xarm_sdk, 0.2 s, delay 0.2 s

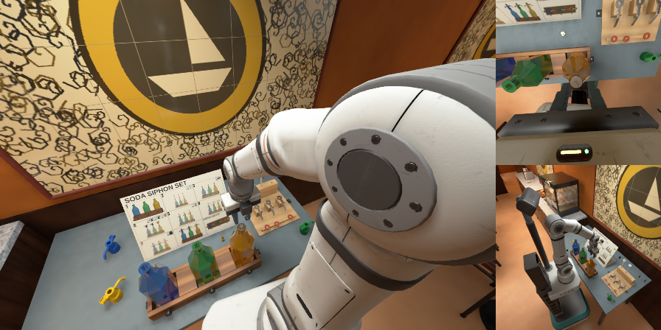R 345 47 1050, 1 0 -100, 16 -99 1, 34. Base. Camera 4 126 1578, 73 -21 -65, -28 -96 0
arm.set_servo_cartesian([345.5, 47.2, 1049.6, 179.7, -0.6, 9.4])
arm.set_gripper_position(261)
base.move(0.0, 0.0, 0.0)

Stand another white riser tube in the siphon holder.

arm.set_servo_cartesian([409.6, 7.9, 1072.5, 179.7, -0.6, 9.3])
base.move(0.2, 0.0, 0.0)
